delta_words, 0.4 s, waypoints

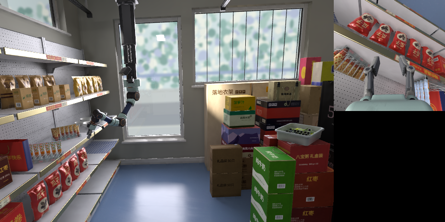R -746 516 1674, -50 86 11, 35 32 -88, 50. Base. Camera 1517, -1 19 98, 100 4 0

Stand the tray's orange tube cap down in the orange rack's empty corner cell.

R right 50 up 27 near 55 tipnear 26 cw 17 tipright 8 B500500500
